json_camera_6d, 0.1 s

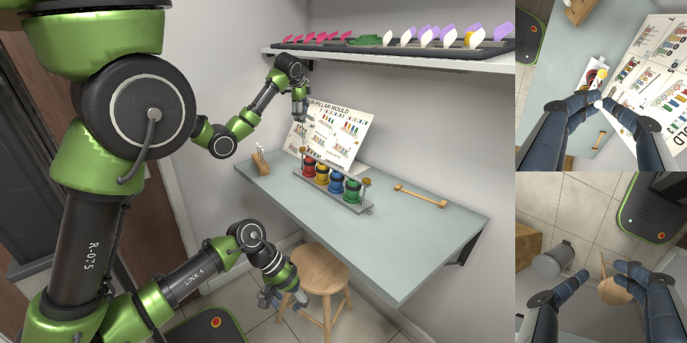R 74 338 638, 18 83 53, -86 -13 49, 34, tips 0 -26 146, 12 25 146, -12 25 147. L 182 -218 1008, 18 80 57, 54 -57 62, 2, tips 0 10 145, 12 -9 146, -12 -10 146. Base. Camera 1484, -8 -85 -52
{"right": {"position": [0.074, 0.338, 0.638], "rotation": [-0.472, 0.547, -0.691, -0.863, -0.129, 0.488], "gripper": 0.034, "thumb": [0.000, -0.026, 0.146], "index": [0.012, 0.025, 0.146], "middle": [-0.012, 0.025, 0.147]}, "left": {"position": [0.182, -0.218, 1.008], "rotation": [-0.819, -0.196, 0.539, 0.543, -0.566, 0.620], "gripper": 0.002, "thumb": [0.000, 0.010, 0.145], "index": [0.012, -0.009, 0.146], "middle": [-0.012, -0.010, 0.146]}, "base": [0.000, 0.000, 0.000]}

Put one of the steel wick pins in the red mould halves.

{"right": {"position": [0.074, 0.339, 0.638], "rotation": [-0.472, 0.547, -0.691, -0.863, -0.129, 0.488], "gripper": 0.034, "thumb": [0.000, -0.026, 0.146], "index": [0.012, 0.026, 0.146], "middle": [-0.012, 0.025, 0.147]}, "left": {"position": [0.220, -0.191, 0.997], "rotation": [-0.743, -0.269, 0.613, 0.655, -0.482, 0.582], "gripper": 0.000, "thumb": [0.000, 0.003, 0.141], "index": [0.012, -0.003, 0.144], "middle": [-0.012, -0.003, 0.144]}, "base": [0.000, 0.000, 0.000]}
